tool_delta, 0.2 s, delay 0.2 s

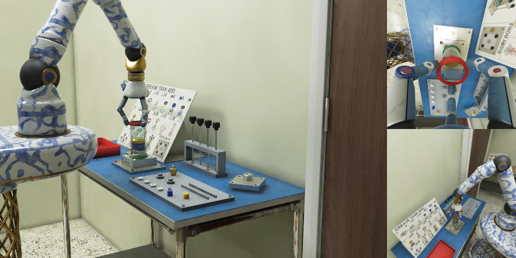R -203 313 1799, 0 100 4, 99 0 12, 60, tips 0 -36 146, 34 19 146, -33 20 146. Base. Camera 472, 0 19 98, 100 0 0

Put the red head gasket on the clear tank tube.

R498503483500500499506t500498500i503502500m497502500 B500500500
